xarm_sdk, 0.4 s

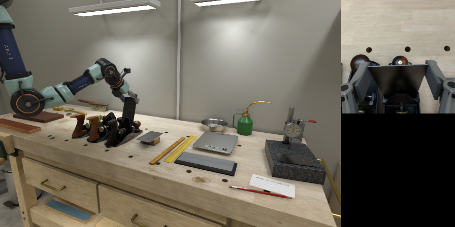R 456 -149 182, 71 2 -71, 2 -100 0, 72. Base. Camera -384 -790 391, 87 43 -26, 44 -90 1
arm.set_servo_cartesian([456.1, -149.2, 181.6, -180.0, -45.0, 1.4])
arm.set_gripper_position(639)
base.move(0.0, 0.0, 0.0)

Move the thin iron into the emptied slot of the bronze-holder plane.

arm.set_servo_cartesian([475.3, -149.1, 237.4, -179.9, -45.0, 1.5])
arm.set_gripper_position(533)
base.move(0.0, -0.2, 0.0)
